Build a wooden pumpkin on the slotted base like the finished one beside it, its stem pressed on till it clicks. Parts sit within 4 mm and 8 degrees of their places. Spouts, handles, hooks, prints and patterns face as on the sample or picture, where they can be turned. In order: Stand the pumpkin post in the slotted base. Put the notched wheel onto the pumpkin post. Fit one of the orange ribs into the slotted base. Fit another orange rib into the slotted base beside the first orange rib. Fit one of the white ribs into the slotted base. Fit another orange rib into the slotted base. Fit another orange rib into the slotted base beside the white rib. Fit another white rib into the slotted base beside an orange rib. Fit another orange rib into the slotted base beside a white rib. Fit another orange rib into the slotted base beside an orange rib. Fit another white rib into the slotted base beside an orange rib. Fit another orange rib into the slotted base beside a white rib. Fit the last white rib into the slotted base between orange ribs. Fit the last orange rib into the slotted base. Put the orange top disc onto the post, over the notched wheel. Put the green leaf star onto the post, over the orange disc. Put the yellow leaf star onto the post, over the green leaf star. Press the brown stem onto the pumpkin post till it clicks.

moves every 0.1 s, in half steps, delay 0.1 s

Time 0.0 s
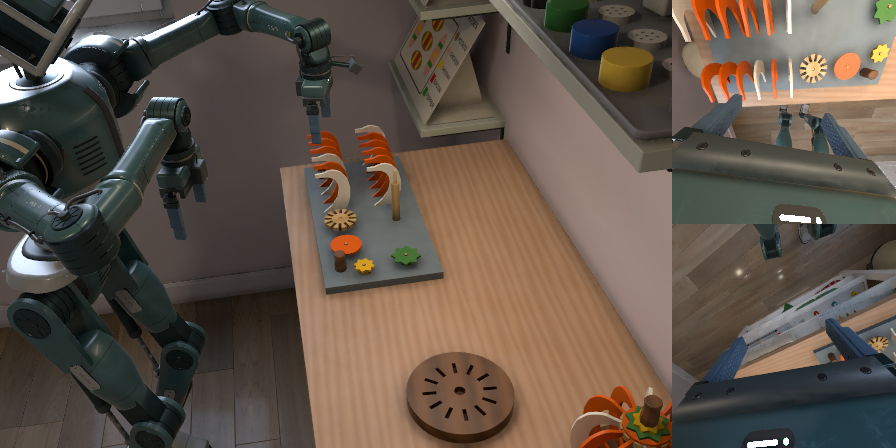C536 R417703536500600500517500599110e397659465 L479703618500600500484500401110e427654673

hold
B501500503
B505501512
B511503525
B517504538
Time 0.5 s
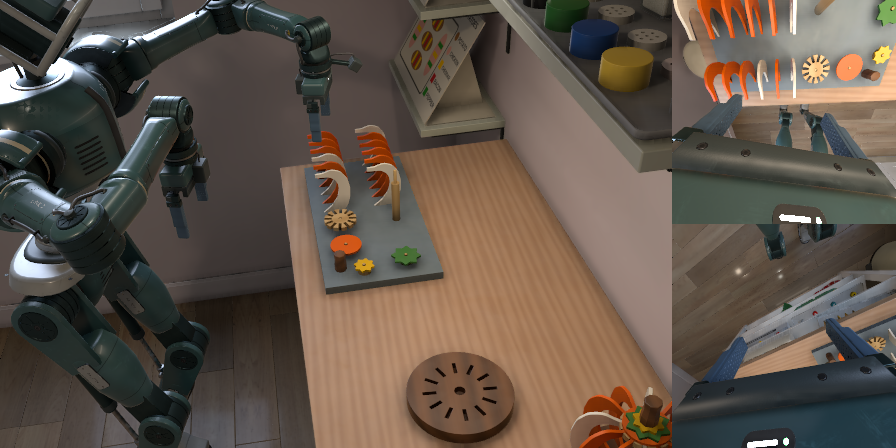C536 R419703538500600500514500599110e399659466 L479703621500600500487500401110e427654674

B522505549
B526507558
B529508566
B531509572
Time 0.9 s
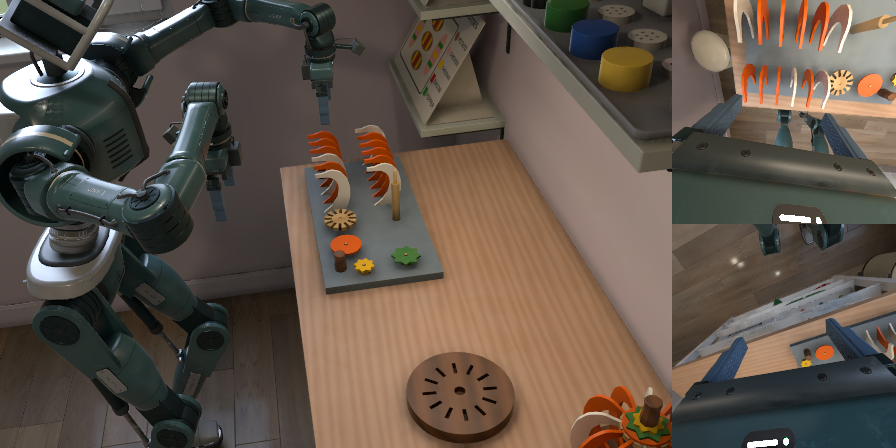C536 R434703551500600500499500600110e423659476 L481703643500600500502500400110e422654686

B533509576
B534510579
B534510579
B533509576
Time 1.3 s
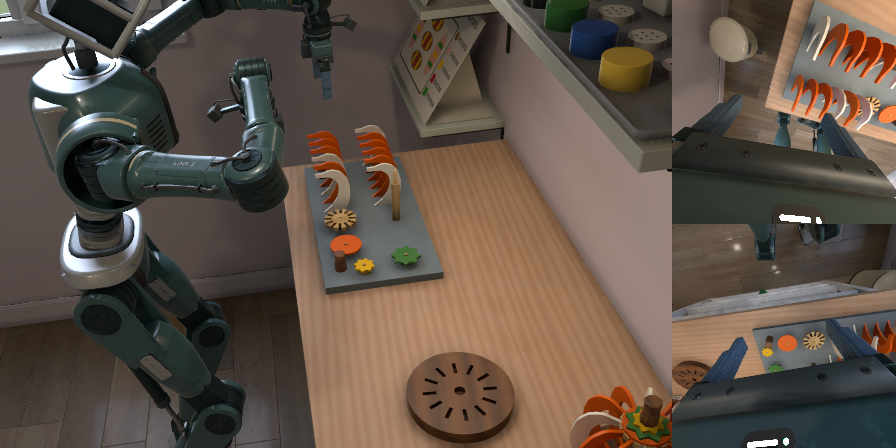C536 R455703579500600499474500597110e466659506 L476703679500600500527500404110e407654708

B532508572
B529508566
B525507557
B520505547
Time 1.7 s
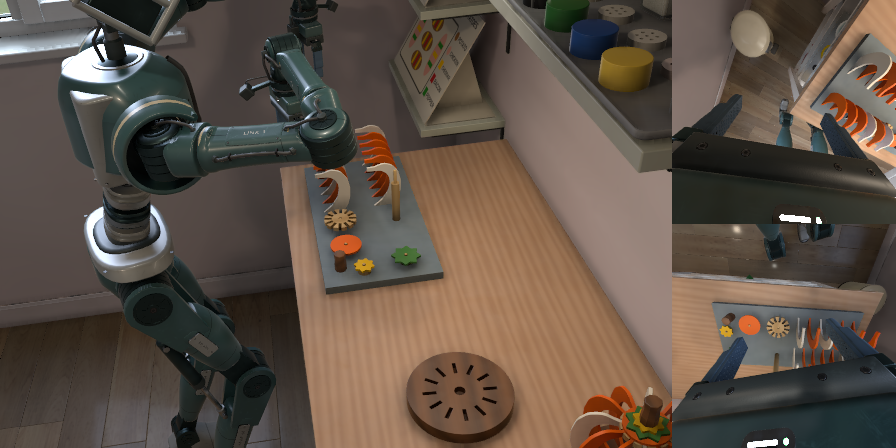C536 R465703603500600499456501590110e491659534 L467703706500600500545499411110e393654720

B516504537
B511503525
B505501512
hold
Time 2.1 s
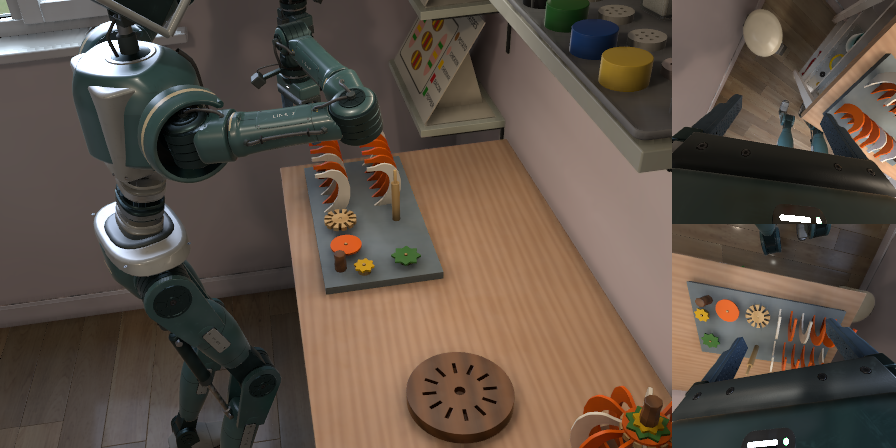C536 R468703613500600499449501586110e498659546 L462703716501600500552499415110e387654724

hold
hold
hold
hold
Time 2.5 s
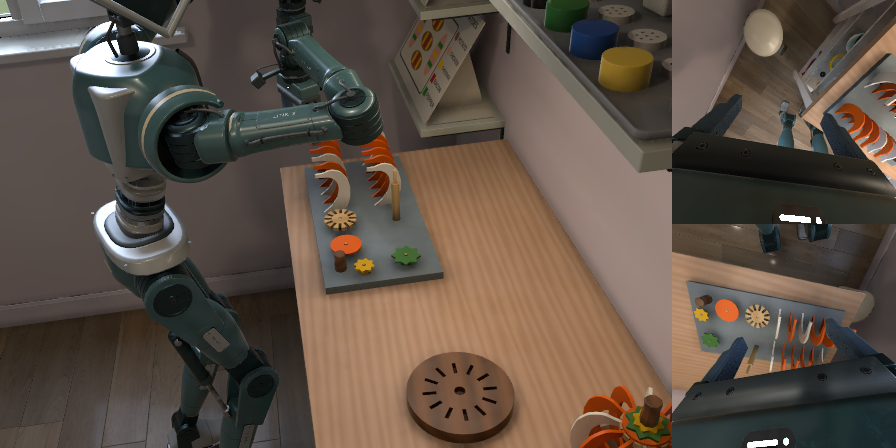C536 R468703613500600499449501586110e499659546 L461703715500600500552500415110e387654724

hold
R518498495500500500460 L491500505
R540498490500498500460 L482500509
R575502483500496500460 L479500511
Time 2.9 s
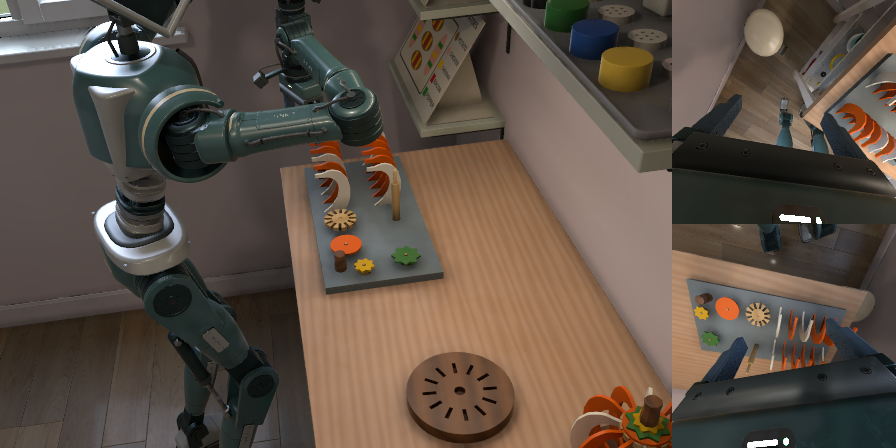C536 R470703613500600499449500586106e499659545 L460703716500600500552500415110e387654724

R601506477500494500460 L480498508
R614512472500492500460 L487500505
R617518473500492500463
R615526474499492498500
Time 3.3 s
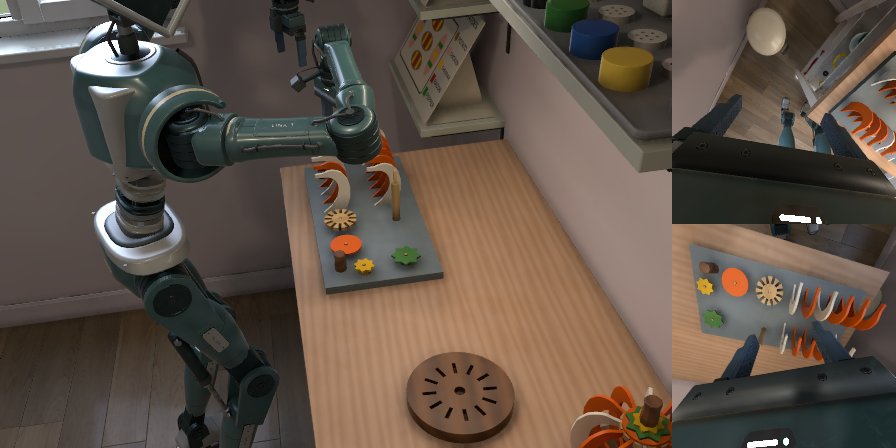C536 R494705607499600500444500583065e497663534 L457703717501600500552499415110e382654725

R610536474499492498500
R602552476499492498500
R586566480499494498500
R555564489499496498500e500518496
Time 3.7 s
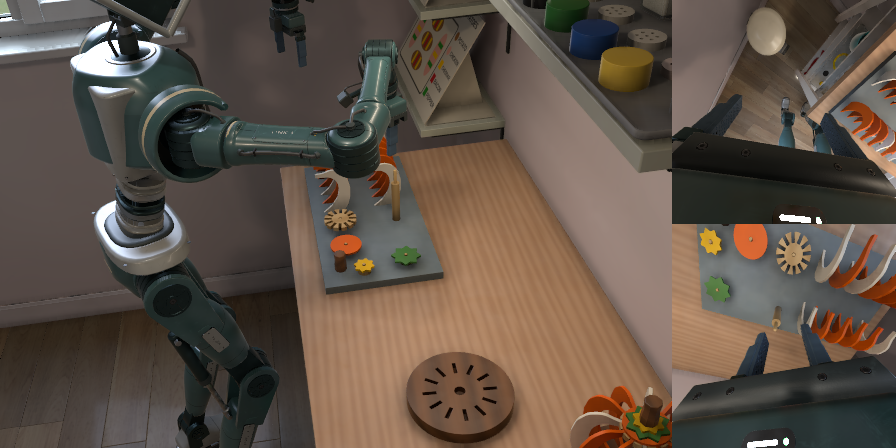C536 R513713603499600499440500580046e497667532 L457703717501600500552500415110e382654725

R525548496502496499500e500510500
R507526501
hold
hold
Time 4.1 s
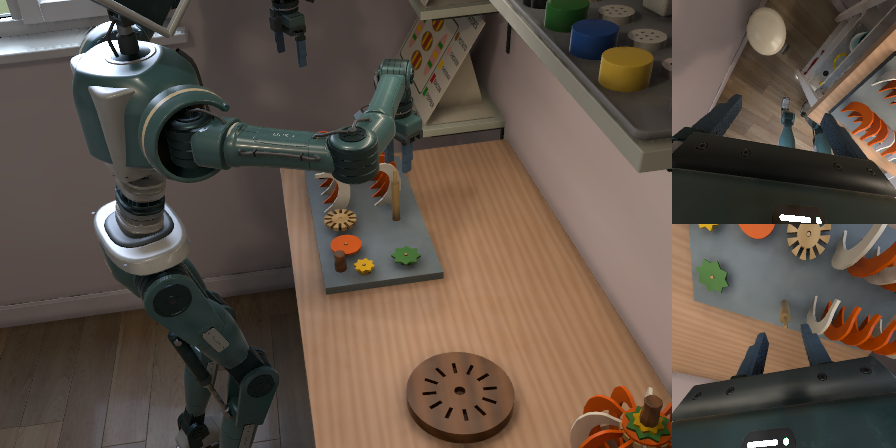C536 R519722602499600500438500579046e496670531 L457703717501600500552500415110e382654725

hold
R496518500
R494538501
R494558501
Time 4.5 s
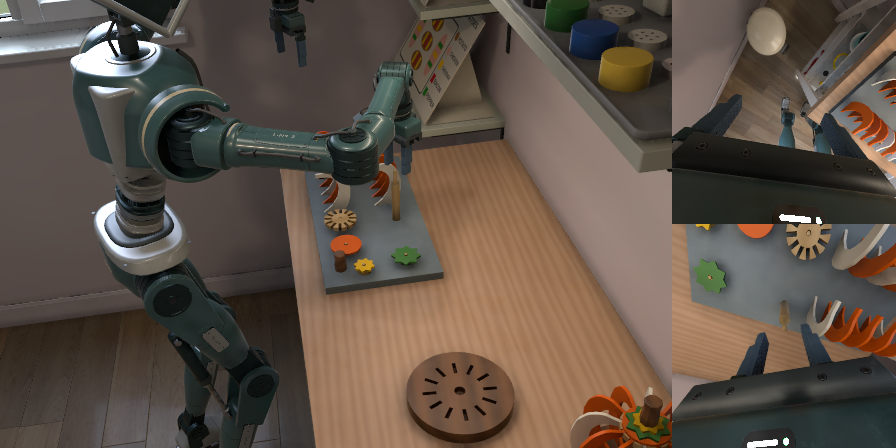C536 R518724602499600500438500579046e496670531 L457703717501600500552500415110e382654725

R496564502
R498562501
R500552500
R500534500
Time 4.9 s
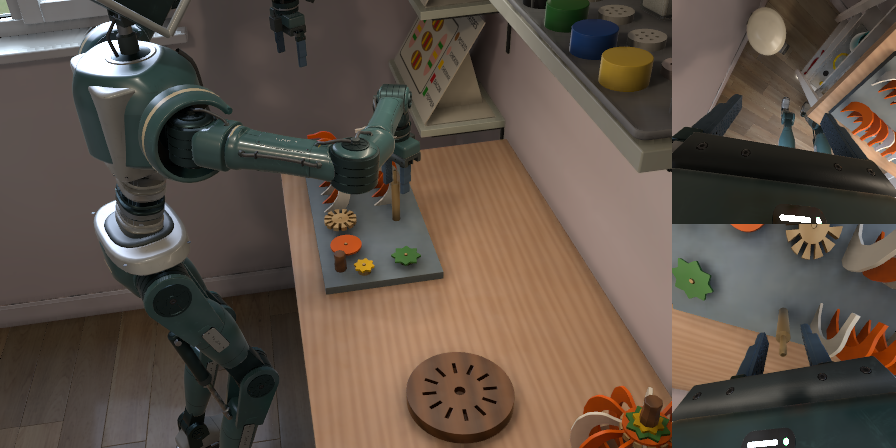C536 R517738602499600500438500579046e496676531 L457703717500600500552500415110e382654725

R500520500500500500460
R500508500499500498460
R500502500499500498460
R500500500500500500466
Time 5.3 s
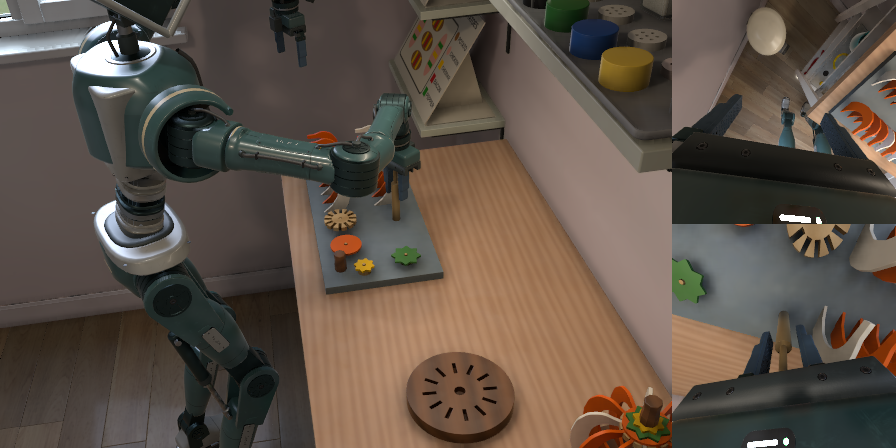C536 R517741602500600499438501579025e496677532 L457703717500600500552500415110e382654725

hold
hold
R500496500
R500478500
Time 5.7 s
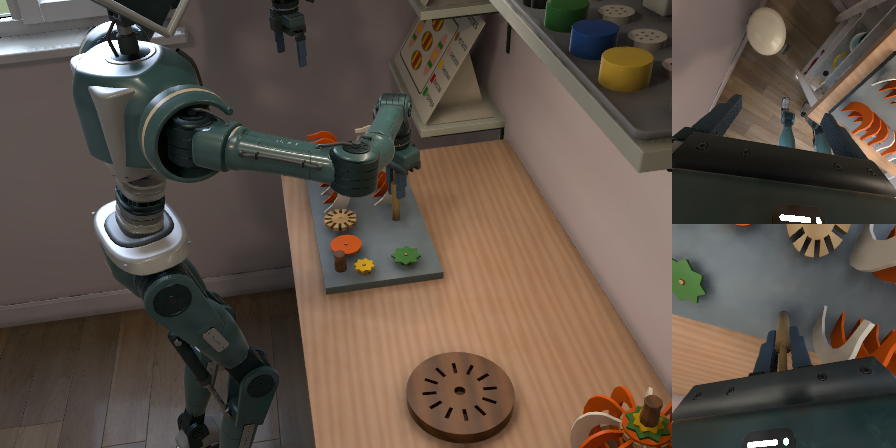C536 R517741602499600499438500579017e496677532 L457703717500600500552500415110e382654725

R499452498500506500500
R500422491500532500500
R502402478500562500500
R506404456500582500500
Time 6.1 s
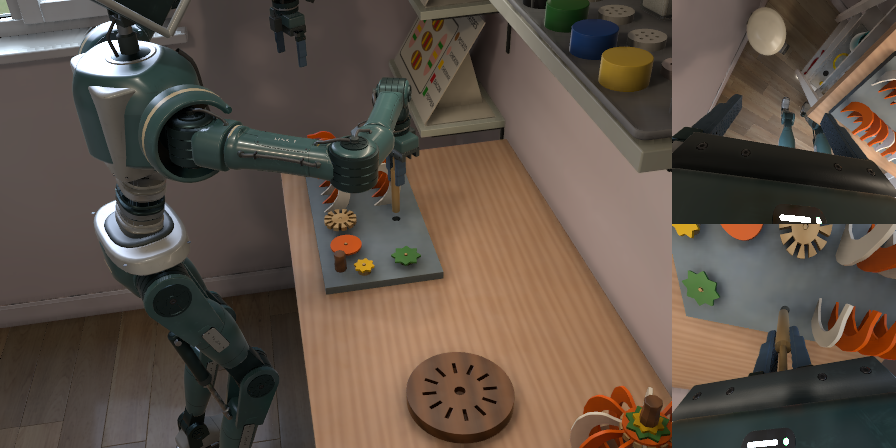C536 R518729601500600499451500587017e496674530 L457703717500600500552500415110e382654725

R510420436501592502500
R511442422503596501500e471476436
R511460413500598500500
R512476410500600500500 L500500500
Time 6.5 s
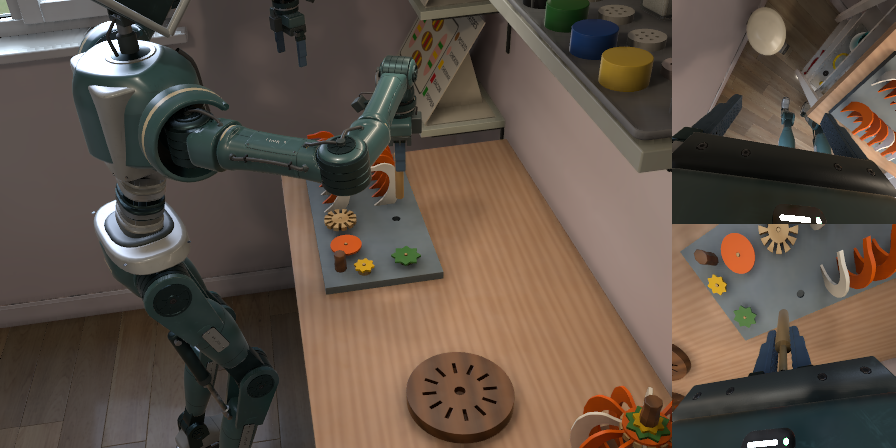C536 R520712585500600500525500597017e490667516 L457703717501600500552499415110e382654725

R514486409500602500500
R514494411500604500500
R514498414500604500500
R512502415500604500500
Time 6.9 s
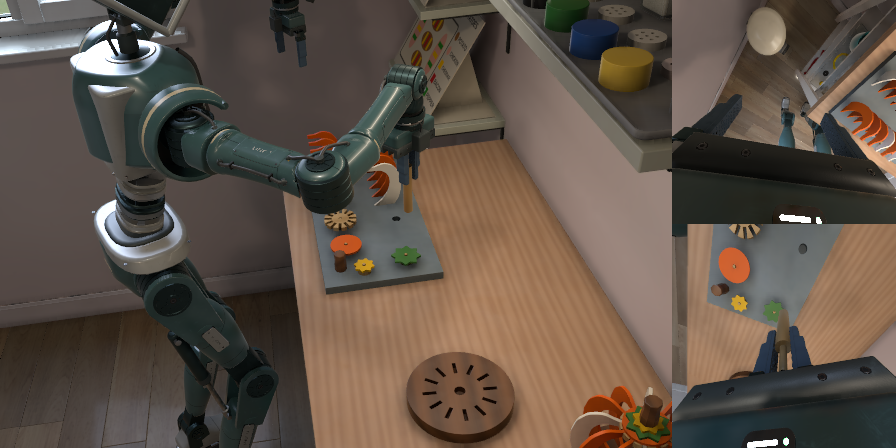C536 R522711568500600500579500561017e484667507 L457703717500600500552500415110e382654725

R512506415500604500500
R513510417500606500500
R511510417500606500500
R511512417500606500500
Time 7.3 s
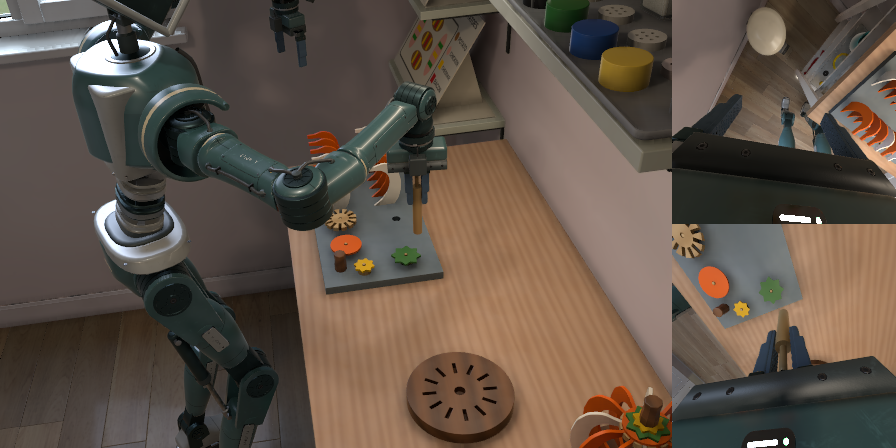C536 R525712550500600500599500489017e476668497 L457703717501600500552499415110e382654725

R511514417500604500500
R512516419500604500500
R512518419500606500500
R511520417500606500500
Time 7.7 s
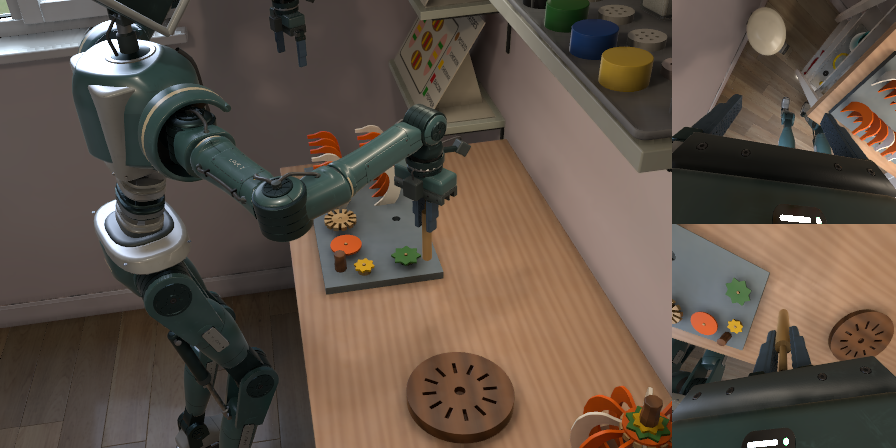C536 R528715531500600500556500417017e466668489 L457703717501600500552499415110e382654725

R510522416500604500500e474504484
R512522415500604500500e477506487
R512522415498602501500e483504489
R512524415500602500500e486500491
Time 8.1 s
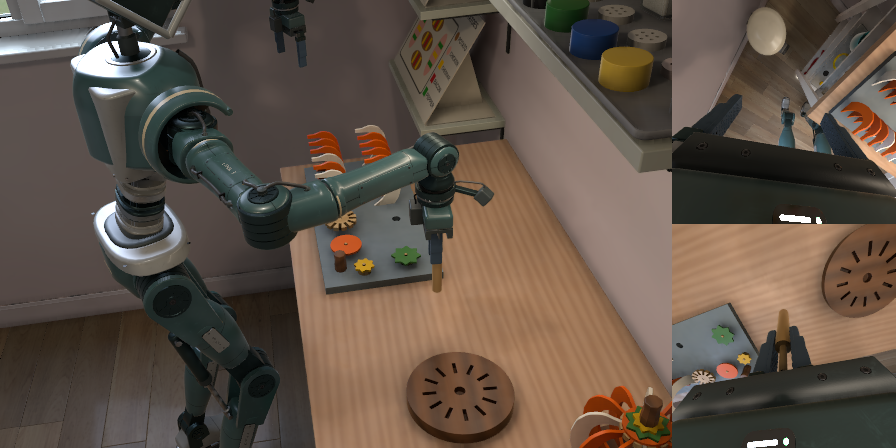C536 R530720513499600500483499401017e461668486 L457703717501600500552500415110e382655725

R511528413500602500500e487502493 Le501500502
R511528409500600500500
R514530407500596500500
R512536401500592500500
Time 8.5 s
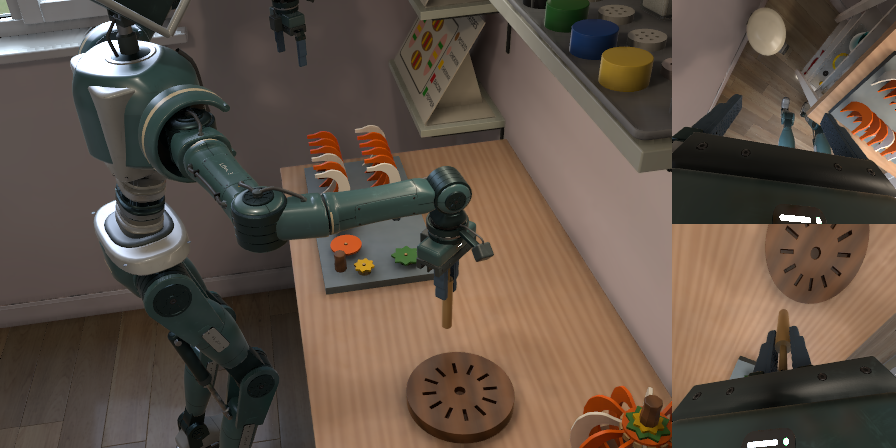C536 R533726494499600501421499438017e460669485 L457703717501600500552499415110e383655725

R513534405499586498500
R511526422497566499500
R508518446498542501500
R504510473500520500500
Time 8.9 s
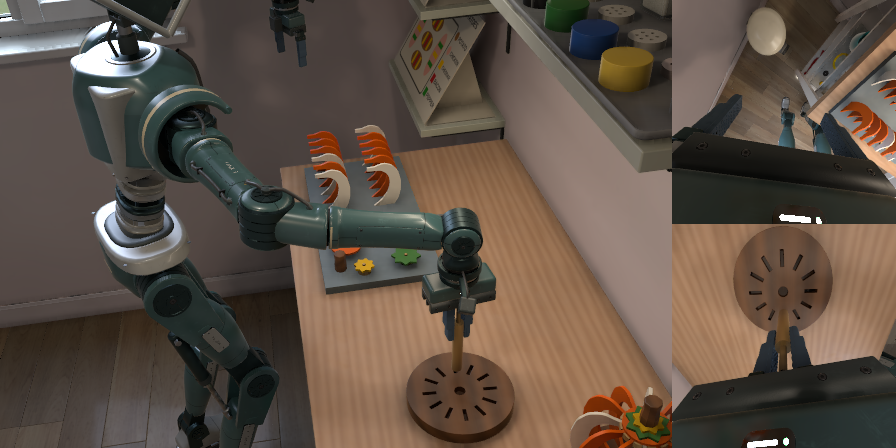C536 R535732479499600500402499480017e462669486 L457703717501600500552500415110e382655725

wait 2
R500498500500500500500
hold
R500500500
R499502489
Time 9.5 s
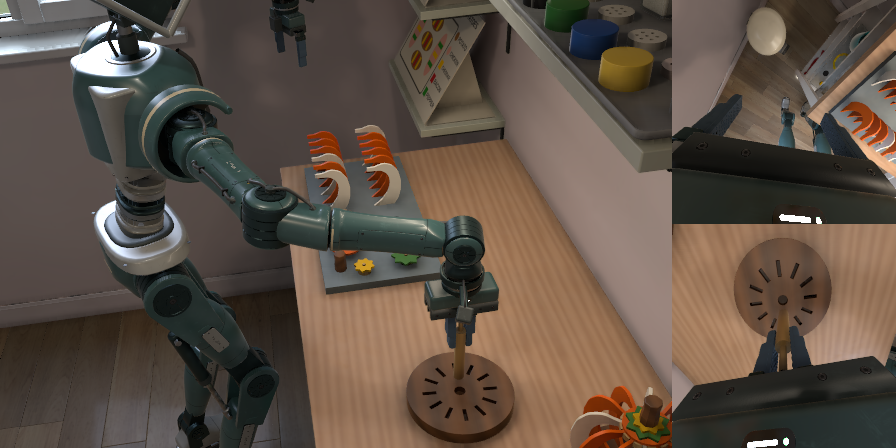C536 R536733476499600501401499486017e463669487 L457703717500600500552500415110e382655725

R499502476
R499504471
R499506476
R501506484
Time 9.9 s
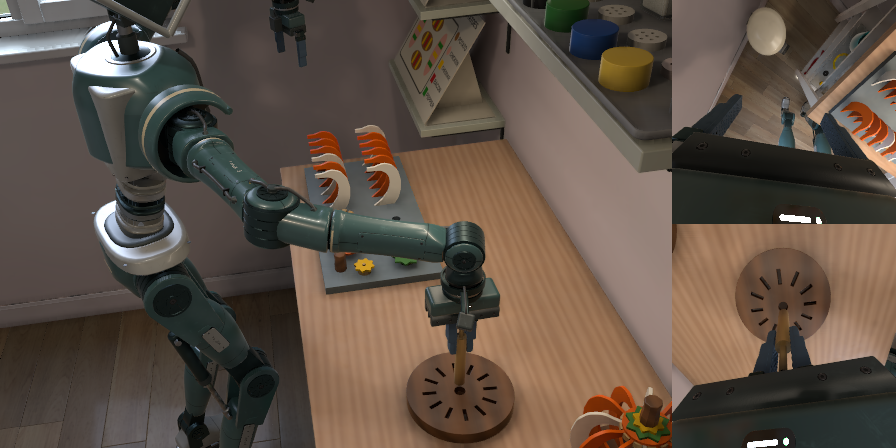C536 R536733473499600501401499486017e463669488 L457703717500600500552500415110e383655725

R500508491
R499512498
R500514500
R500514500
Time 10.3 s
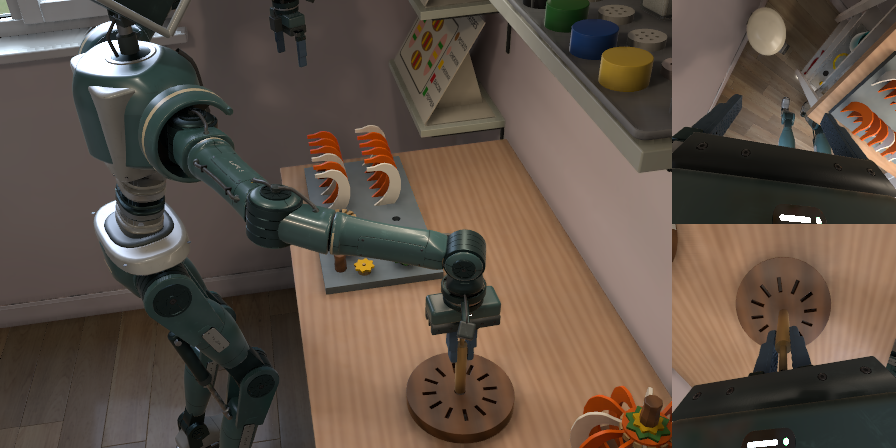C536 R536735470499600501401499486017e464669488 L457703717500600500552500415110e383655725

R500514500
R500524500 L502500499
R502530499
R502532499
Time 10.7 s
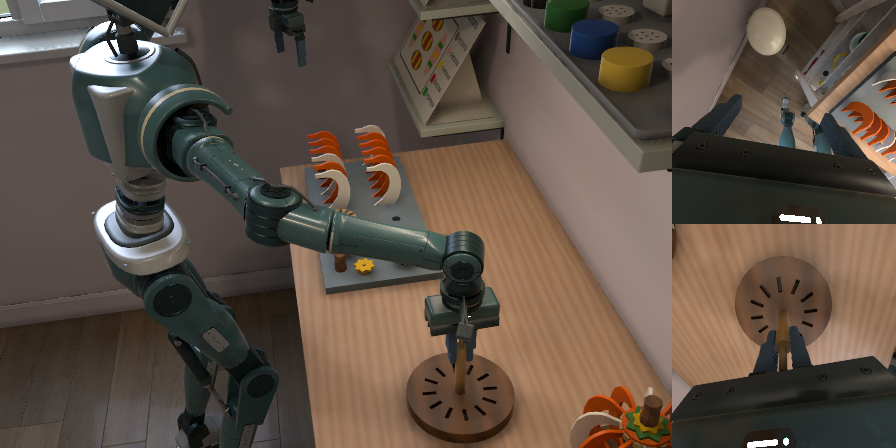C536 R535736470500600500401500486017e464669488 L456703718501600500552499415110e383655725

hold
hold
R501508497
R501488497
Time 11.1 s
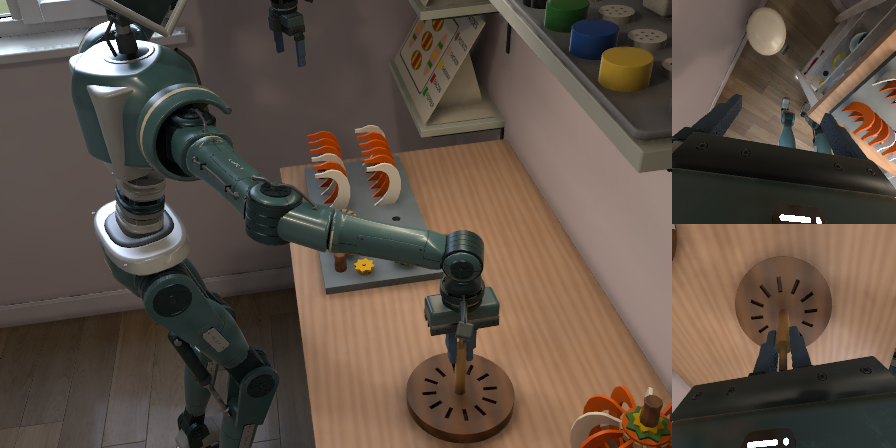C536 R536736471500600500401500486017e465670488 L456704718501600500552499415110e382655725

R499484498
R498486501
hold
hold
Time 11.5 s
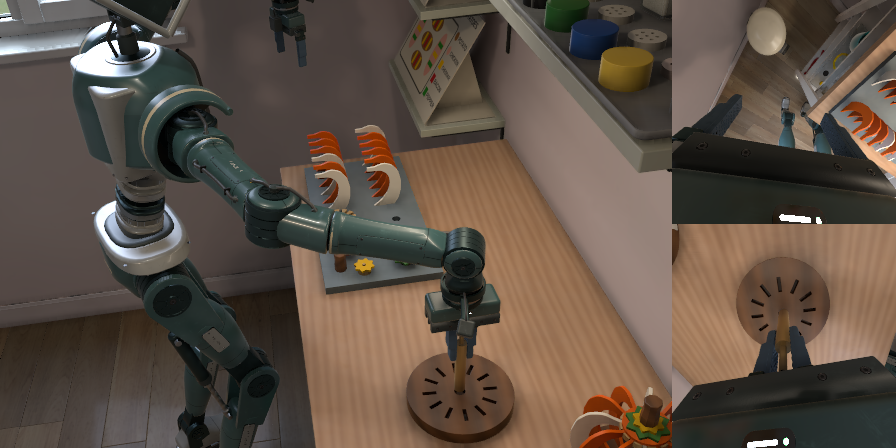C536 R535733470499600501401499486017e464669488 L457703718501600500552499415110e382655725

R500500500
hold
R500500500
R503506501
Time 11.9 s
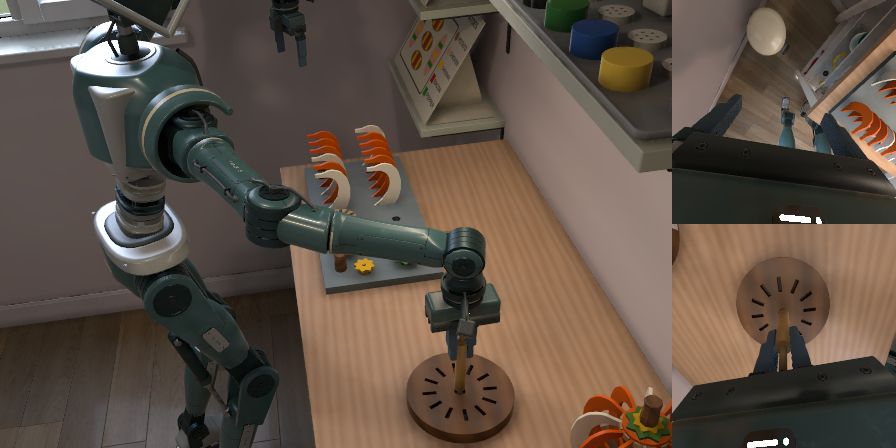C536 R535733470499600501401499486017e464669488 L457703718501600500552500415110e383655725

R503510501
R503512501
R500512500
R500512500
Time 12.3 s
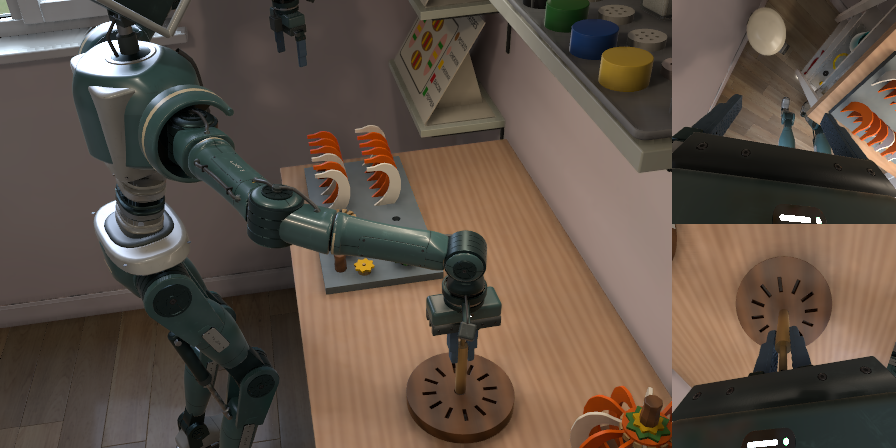C536 R536736470499600501401499486017e465670488 L457703718500600500552500415110e383655725

R499512498
R499518498
R502502499
hold
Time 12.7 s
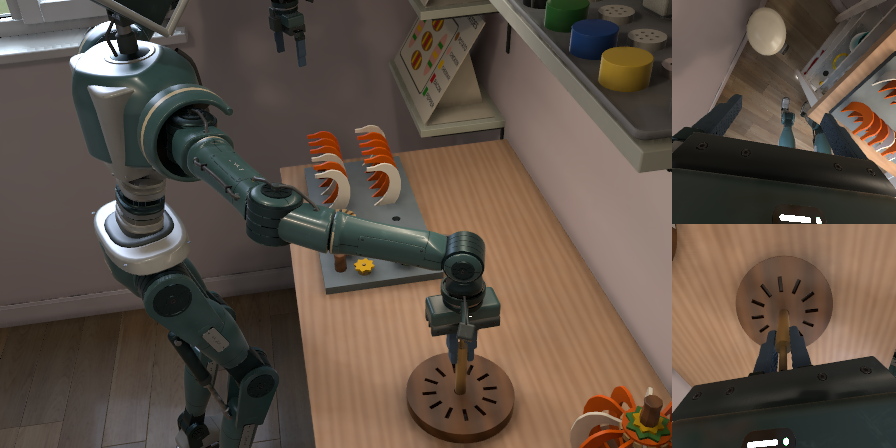C536 R536736471500600500401500486017e465669488 L457703718501600500552499415110e382655725

hold
R497502499
hold
hold
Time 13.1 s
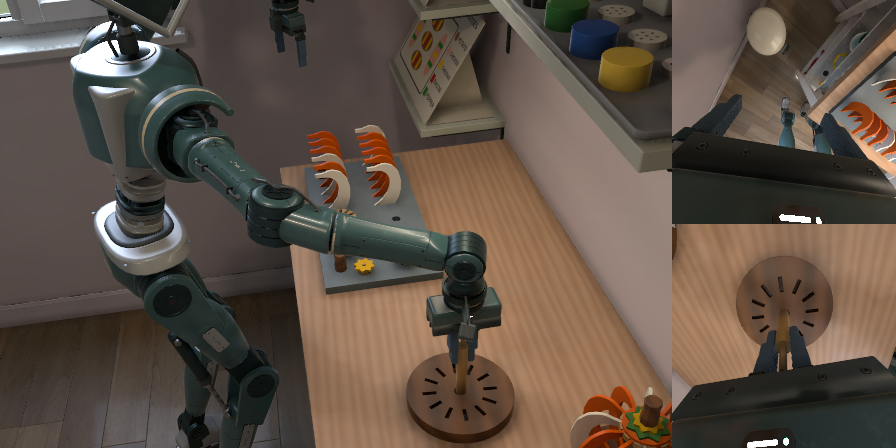C536 R536736470500600501401500486017e465670488 L457703718500600500552499415110e383655725

R499516498
R499528498
R500538496
R502548495
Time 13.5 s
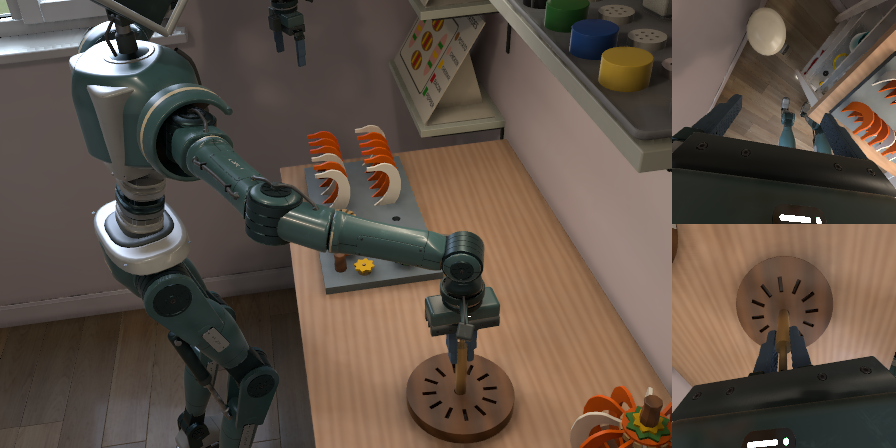C536 R536736470501600500401501486017e465669488 L456703718501600499552499415110e383655725

R502550495
hold
hold
hold
R501518493
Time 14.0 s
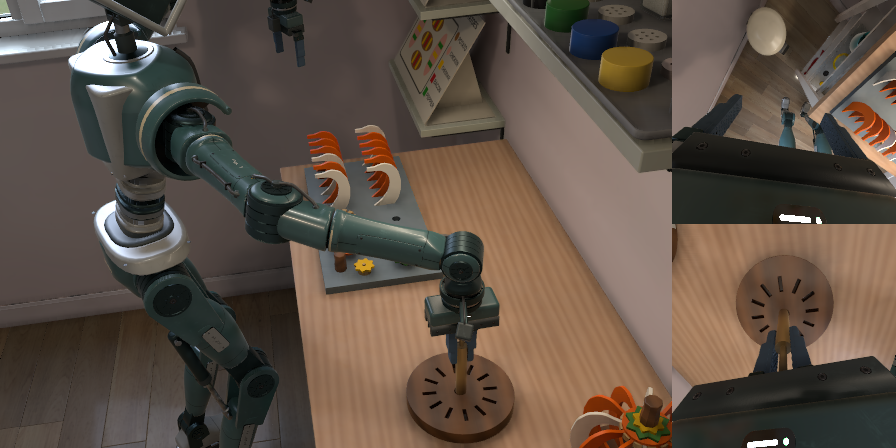C536 R536736471501600500401501487017e465670489 L456704718501600499552499415110e382655725

R501492493
R499486494
hold
hold
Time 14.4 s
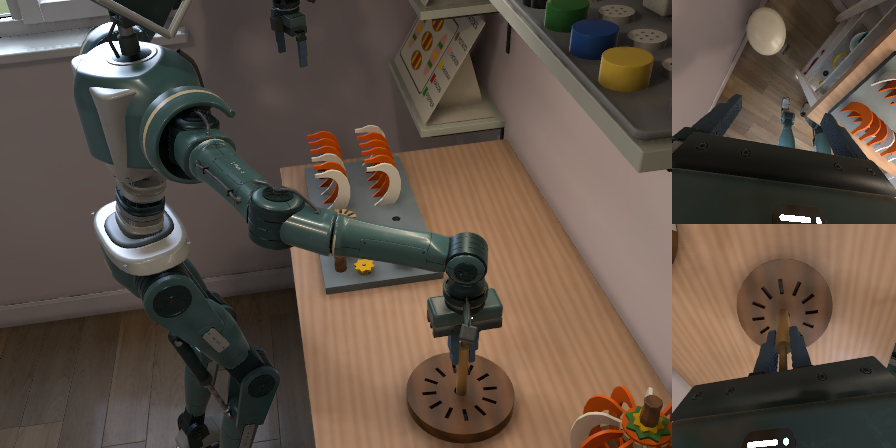C536 R536735469499600501401499486017e464670488 L457703717500600500552500415110e383655725

R503500501
hold
hold
R499502503
